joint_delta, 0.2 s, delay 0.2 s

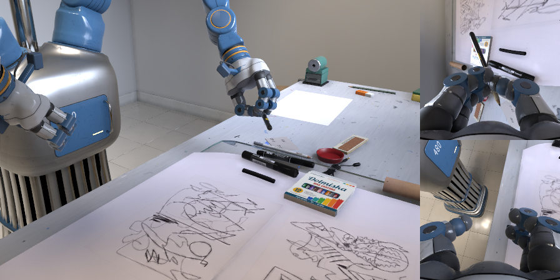R joints 7 40 -25 98 29 66 -53, 420 -251 917, -17 60 -78, 98 18 -7, 50, tips 0 -37 108, 15 35 110, -16 35 110. L joints 11 50 11 99 21 -10 -32, 639 125 893, 65 -26 -71, -76 -18 -62, 0, tips 0 10 109, 15 -4 110, -15 -9 112. Torso joints 177. Camera 1008 -589 1169, -53 75 -40, 82 58 0

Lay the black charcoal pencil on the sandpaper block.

R499500500501500499500501t500500500i500500500m500499500 L434504376440629541571500t500495496i500501499m503507494
